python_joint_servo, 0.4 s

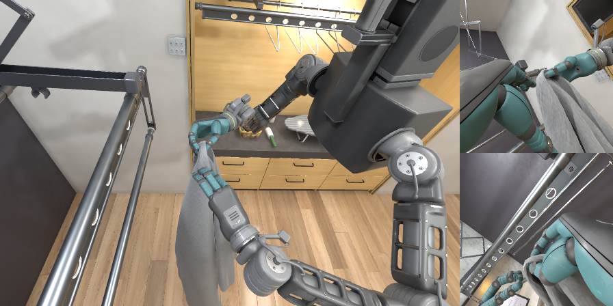R joints 23 14 -31 126 9 -46 102, 536 31 1579, 34 94 -4, 94 -34 8, 1, tips 14 42 121, 20 62 122, 3 53 128, -12 48 121. L joints 36 54 -32 105 -40 42 116, 532 131 1524, 19 -80 -57, -24 53 -81, 96, tips 15 14 122, 21 -105 124, 4 -108 124, -13 -109 120. Torso joints 746. Base. Camera 640 429 2015, -28 -62 -73, -95 31 11
right.servo_j([0.397, 0.251, -0.542, 2.199, 0.163, -0.796, 1.783])
right.gripper.move(0.001)
right.move_thumb(0.014, 0.042, 0.121)
right.move_index(0.020, 0.062, 0.122)
right.move_middle(0.003, 0.053, 0.128)
right.move_ring(-0.012, 0.048, 0.121)
left.servo_j([0.624, 0.951, -0.560, 1.833, -0.699, 0.741, 2.020])
left.gripper.move(0.096)
left.move_thumb(0.015, 0.014, 0.122)
left.move_index(0.021, -0.105, 0.124)
left.move_middle(0.004, -0.108, 0.124)
left.move_ring(-0.013, -0.109, 0.120)
torso.move(0.746)
base.move(0.000, 0.000, 0.000)

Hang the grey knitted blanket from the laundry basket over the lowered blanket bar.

right.servo_j([0.405, 0.251, -0.540, 2.199, 0.169, -0.803, 1.785])
right.gripper.move(0.000)
right.move_thumb(0.021, 0.073, 0.102)
right.move_index(0.020, 0.054, 0.120)
right.move_middle(0.006, 0.033, 0.117)
right.move_ring(-0.011, 0.045, 0.119)
left.servo_j([0.690, 1.129, -0.577, 1.858, -0.726, 0.794, 2.152])
left.move_thumb(0.015, 0.020, 0.119)
left.move_index(0.021, -0.116, 0.118)
left.move_middle(0.004, -0.116, 0.119)
left.move_ring(-0.013, -0.116, 0.116)
